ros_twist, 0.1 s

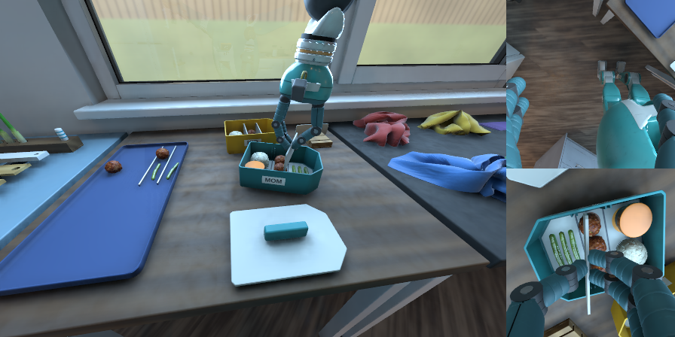R 342 -358 98, 9 6 -99, 91 40 10, 0, tips 0 -10 145, 12 5 146, -12 4 146. L 298 239 424, 0 0 -100, 0 -100 0, 126, tips 0 75 145, 12 -74 147, -12 -74 147. Base. Head -46 36. Camera 169 -63 265, 57 -58 -58, -72 -70 0

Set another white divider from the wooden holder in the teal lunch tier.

right_twist: {linear: {x: -0.006, y: 0.002, z: -0.007}, angular: {x: 0.03, y: -0.03, z: 0.55}}
right_gripper: {position: 0.000}
right_thumb: {thumb_x: 0.000, thumb_y: 0.000, thumb_z: 0.000}
right_index: {index_x: 0.000, index_y: 0.000, index_z: 0.000}
right_middle: {middle_x: 0.000, middle_y: 0.000, middle_z: 0.000}
left_twist: {linear: {x: 0.000, y: 0.000, z: 0.000}, angular: {x: 0.00, y: 0.00, z: 0.00}}
left_gripper: {position: 0.126}
left_thumb: {thumb_x: 0.000, thumb_y: 0.000, thumb_z: 0.000}
left_index: {index_x: 0.000, index_y: 0.000, index_z: 0.000}
left_middle: {middle_x: 0.000, middle_y: 0.000, middle_z: 0.000}
cmd_vel: {linear: {x: 0.000, y: 0.000}, angular: {z: 0.00}}
head: {pan: 0.00, tilt: 0.00}
